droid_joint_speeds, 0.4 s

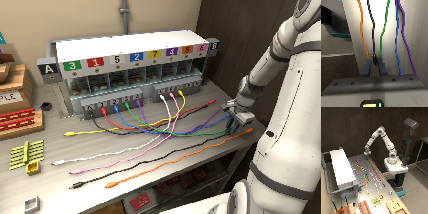R joints 33 26 124 0 29 49, 420 -231 42, 0 0 -100, 99 15 0, 21. Torso joints 508. Base. Camera -1 259 615, 71 -25 -65, -28 -96 7

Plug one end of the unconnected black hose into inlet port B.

[0.10, 0.07, 0.16, 0.70, -0.42, -0.72, 0.81, 0.000, 0.000, 0.000, 0.000]
